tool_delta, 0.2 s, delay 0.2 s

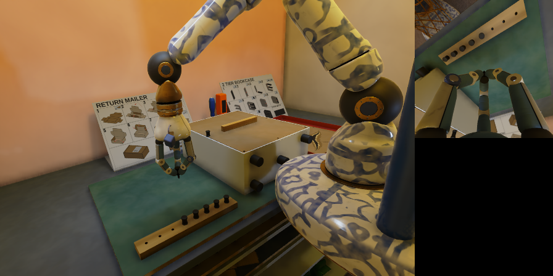R -97 282 528, 0 100 0, -90 0 43, 6, tips 0 -10 145, 10 6 146, -10 6 145. Base. Camera 434, -3 35 93, 100 7 0

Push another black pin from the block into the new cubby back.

R388527449500499500503t500518489i477487483m522487484 B500500500
